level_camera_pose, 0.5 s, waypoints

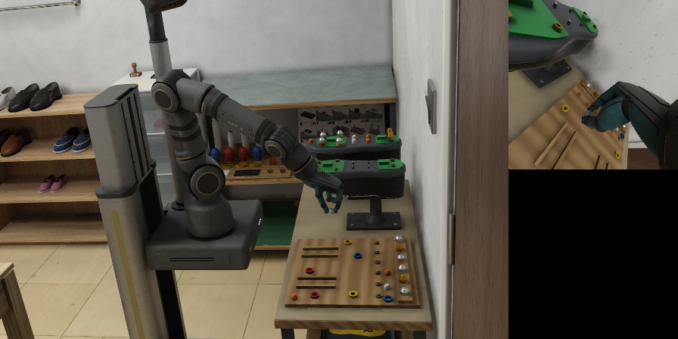R 118 669 1328, -1 100 0, 99 1 -11, 1, tips 13 30 104, 13 50 105, 6 37 53. Base. Camera 790, -4 38 92, 99 11 0
R529667582499600500599501489001t500500500i500500500m500500500 B500500500

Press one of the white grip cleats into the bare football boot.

R544643610500600500599500485001t501512496i502487495m500500501
